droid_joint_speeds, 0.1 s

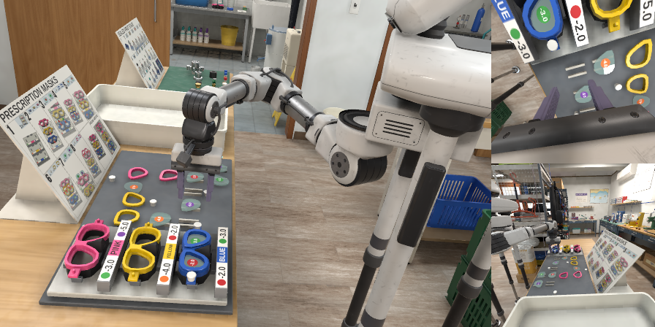R joints 42 101 -78 126 -74 93 -23, 585 145 95, 0 0 -100, 95 31 0, 56. Torso joints 594. Base. Camera 252 901 619, 25 -85 -46, -94 -33 11

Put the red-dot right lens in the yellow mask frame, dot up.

[0.59, -0.15, -0.08, -0.12, -0.17, 0.08, -0.68, 0.49, 0.000, 0.000, 0.000, 0.00]
